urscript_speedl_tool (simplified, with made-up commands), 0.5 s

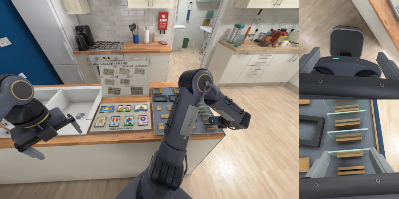R 408 585 433, -2 82 57, 100 0 4, 75. L -309 364 180, 0 100 0, 64 0 77, 110. Base. Head -50 42. Camera 646, 0 67 74, 100 0 0

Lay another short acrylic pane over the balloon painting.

right: speedl(in_tool([0.074, -0.115, -0.067, 0.12, -0.11, 0.32]), a=5)
right: rq_move(97)
left: speedl(in_tool([0.001, 0.000, 0.000, 0.00, 0.00, 0.00]), a=5)
left: rq_move(0)
set_base([0.000, 0.000, 0.000])
set_head([0.00, 0.00])
